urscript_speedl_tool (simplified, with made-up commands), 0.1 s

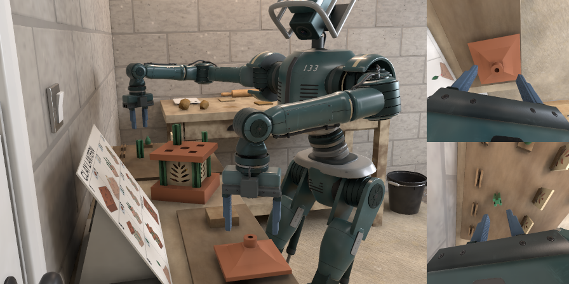R -298 330 1619, 0 100 0, 78 0 63, 38. L 68 375 789, -1 100 0, 98 1 -22, 84. Base. Camera 479, -1 24 97, 100 3 0

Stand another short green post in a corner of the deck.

right: speedl(in_tool([0.018, 0.004, 0.087, 0.03, -0.03, 0.12]), a=5)
right: rq_move(168)
left: speedl(in_tool([0.000, 0.000, 0.000, 0.00, 0.00, 0.00]), a=5)
left: rq_move(59)
set_base([0.000, 0.000, 0.00])
